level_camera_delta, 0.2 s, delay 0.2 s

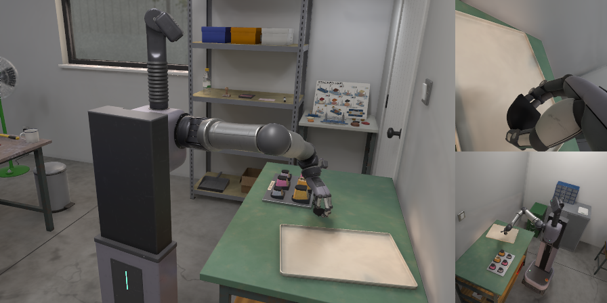R 323 579 1087, 0 100 -1, 37 -1 -93, 40, tips 13 13 105, 19 66 106, 5 65 105, -8 35 50. Base. Camera 1505, 1 33 94, 100 -2 0

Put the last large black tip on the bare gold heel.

R508500648500459500485t501505500i500497500m500497500r500500500
